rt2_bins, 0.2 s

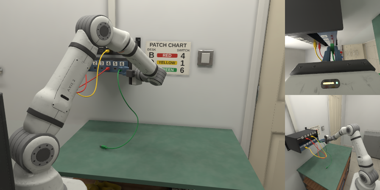R 641 -99 1195, 51 86 0, -1 0 -100, 12. Base. Camera -507 -427 1380, 95 18 -25, 19 -98 1

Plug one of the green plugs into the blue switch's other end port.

0 130 128 128 128 128 128 255 128 128 128
